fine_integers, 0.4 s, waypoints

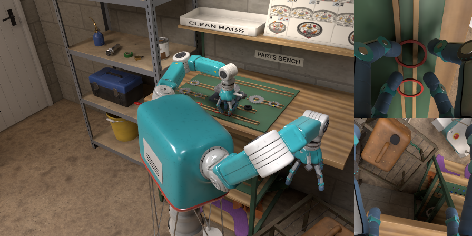R 294 -383 1002, 0 0 -100, 0 100 0, 126, tips 0 -73 123, 72 0 123, 0 72 123, -72 0 123. L 384 231 904, 0 0 -100, -29 -96 0, 43, tips 0 30 122, 26 0 122, 0 -26 122, -27 0 122. Base. Camera -417 -983 1824, 33 77 -55, 90 -44 -7
29410,-38346,100247,2,-31404,-1,12610,0,-7257,12321,7242,0,12326,0,7239,12327,-7241,0,12327,38385,23108,90404,-31035,4675,-21,4276,0,2975,12248,2580,0,12186,0,-2641,12197,-2654,0,12162,0,0,0

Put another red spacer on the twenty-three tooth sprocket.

29417,-38348,100228,11,-31412,-7,12610,0,-7253,12323,7235,0,12329,0,7235,12329,-7235,0,12329,38545,23256,90001,-31046,4660,-22,5160,0,3329,12327,3314,0,12309,0,-3315,12320,-3299,0,12287,-6,0,-1
